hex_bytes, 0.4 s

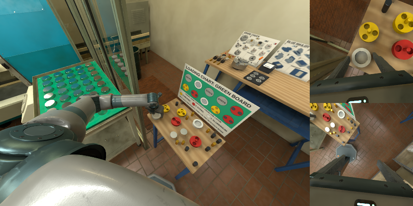R 443 279 23, 0 100 0, 91 0 -42, 128. L 11 736 495, 11 97 24, 92 0 -40, 91. Base. Head 25 50. Camera 763, 0 77 64, 100 0 0

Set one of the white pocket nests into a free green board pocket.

8008008008008008000008018017F28027F98017C1800800800800800
